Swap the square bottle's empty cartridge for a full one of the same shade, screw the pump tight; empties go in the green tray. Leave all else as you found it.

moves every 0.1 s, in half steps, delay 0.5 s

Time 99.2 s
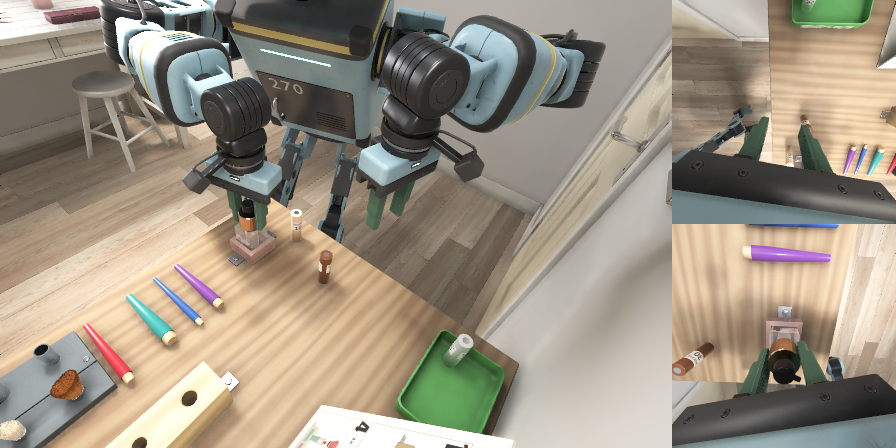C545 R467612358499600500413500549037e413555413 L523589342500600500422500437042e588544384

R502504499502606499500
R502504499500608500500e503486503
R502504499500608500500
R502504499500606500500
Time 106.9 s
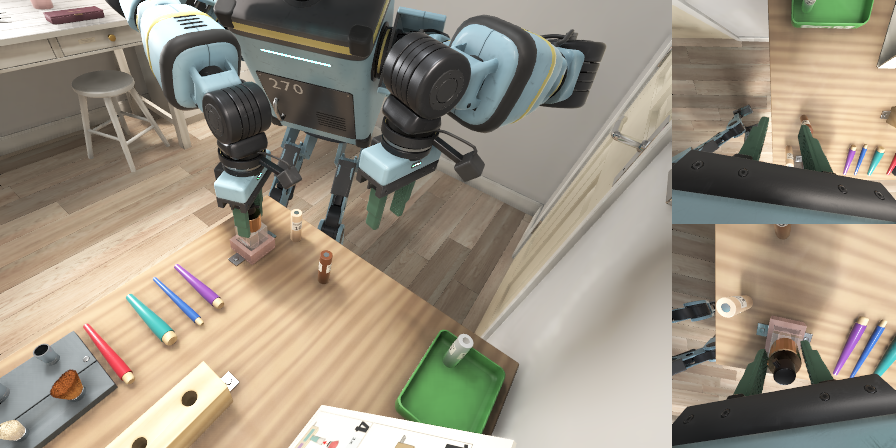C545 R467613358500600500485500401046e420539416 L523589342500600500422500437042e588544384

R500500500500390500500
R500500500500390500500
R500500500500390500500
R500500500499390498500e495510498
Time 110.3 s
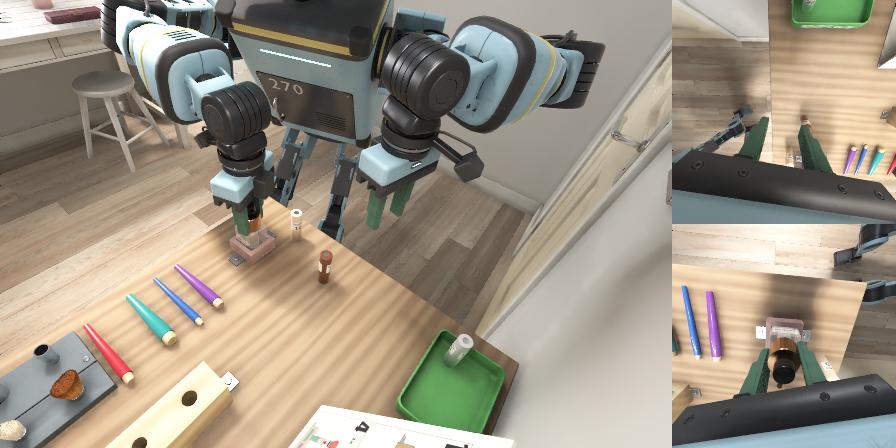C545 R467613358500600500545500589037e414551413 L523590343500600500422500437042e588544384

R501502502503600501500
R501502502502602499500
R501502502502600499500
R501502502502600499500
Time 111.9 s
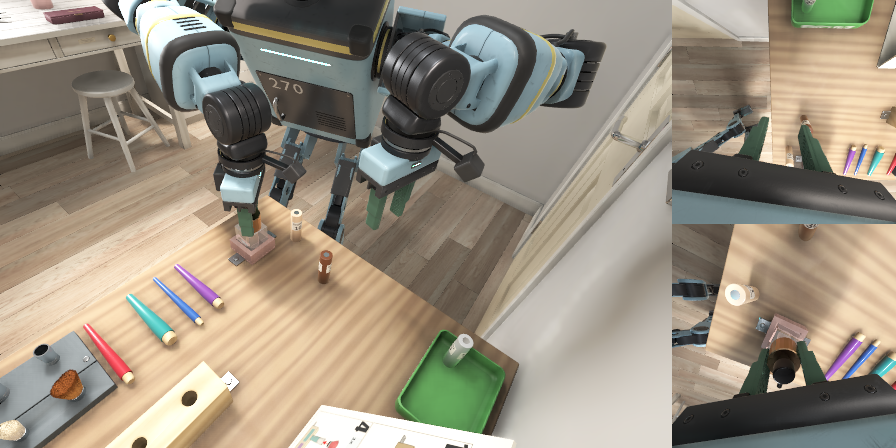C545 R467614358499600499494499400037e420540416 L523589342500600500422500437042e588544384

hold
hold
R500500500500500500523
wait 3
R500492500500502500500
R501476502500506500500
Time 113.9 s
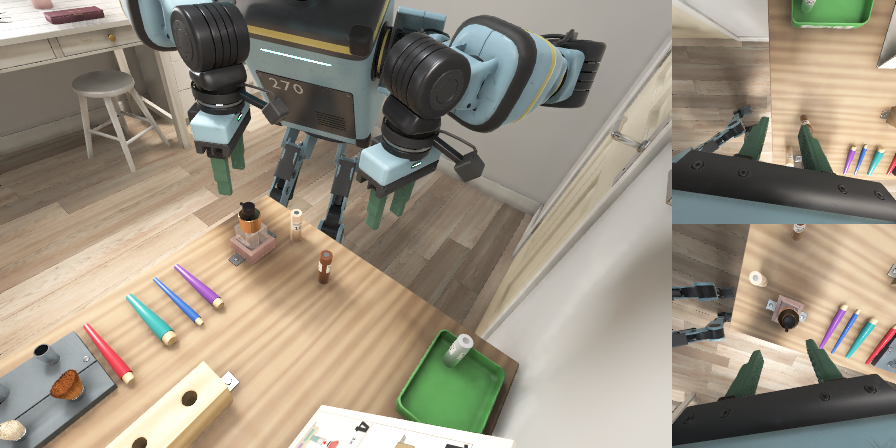C545 R459590363500600499490499401060e411526423 L523589342500600500422500437042e588544384

R497500503
hold
hold
hold
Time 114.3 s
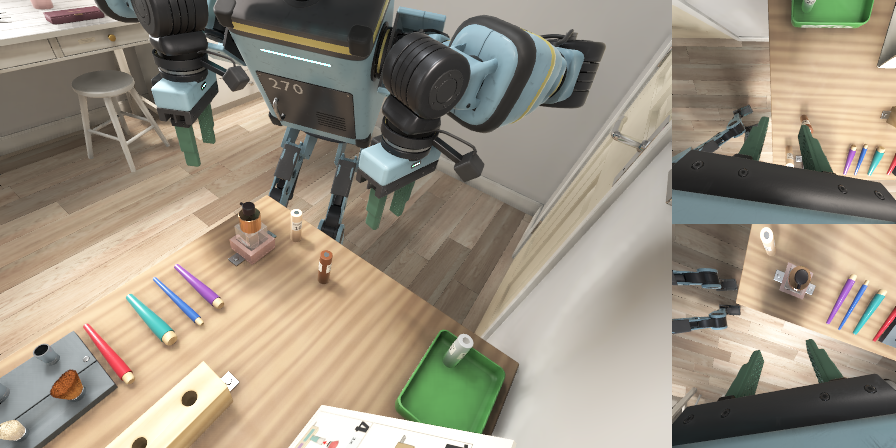C545 R445586373500600499490499401060e396523431 L523589343500600500422500437042e588544384

hold
hold
hold
hold
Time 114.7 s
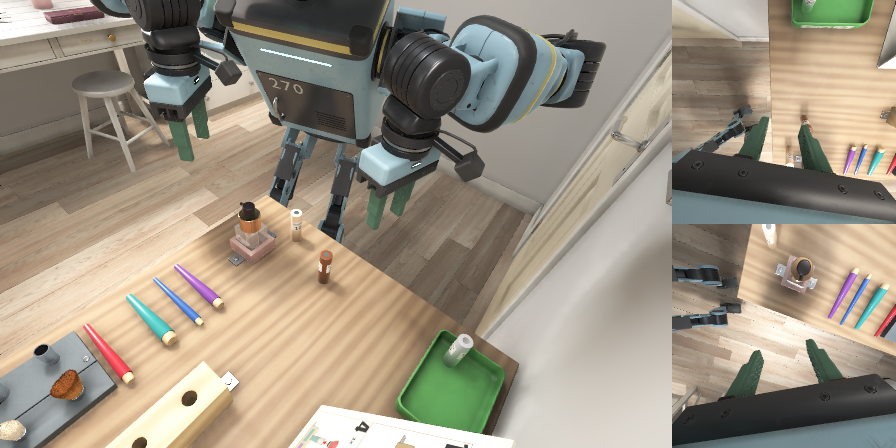C545 R443585374500600499490499401060e394523433 L523589342500600500422500437042e588544384

hold
hold
hold
hold
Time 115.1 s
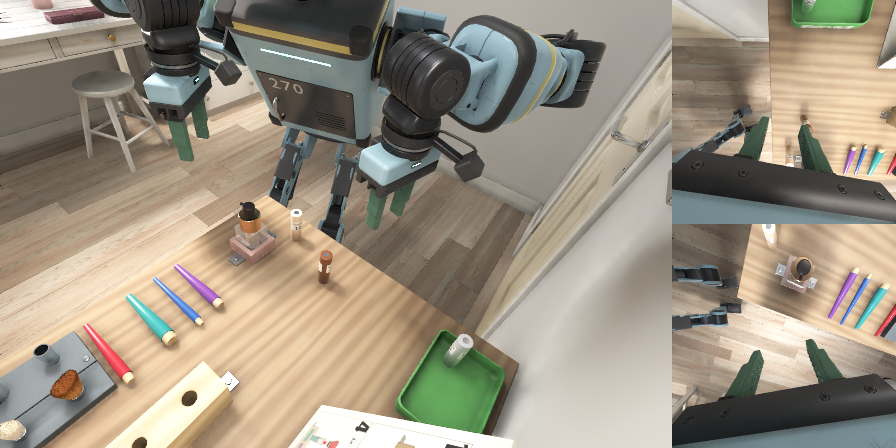C545 R443585374500600499490499401060e394523432 L523589342500600500422500437042e588544384

hold
hold
hold
hold
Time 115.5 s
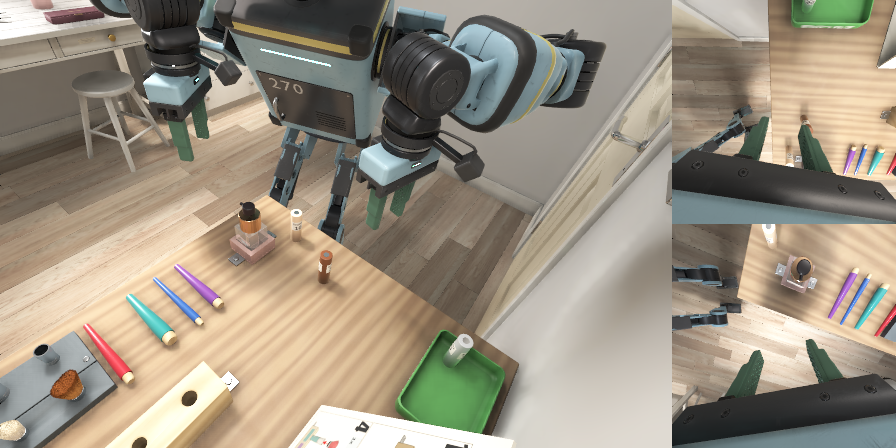C545 R443585374500600499490499401060e394523432 L523589342500600500422500437042e588544384

done
